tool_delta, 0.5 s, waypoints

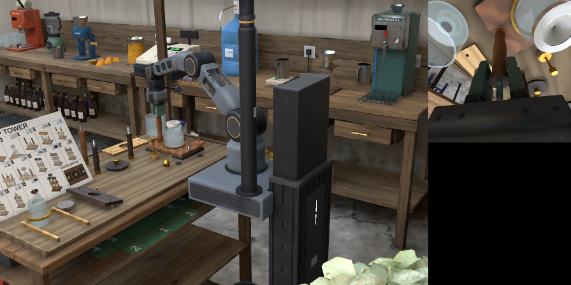R -273 656 2206, -1 100 0, 54 1 -84, 24. Base. Camera 833, -1 34 94, 100 4 0

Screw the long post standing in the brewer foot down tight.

R500501500499500628476 B500500500
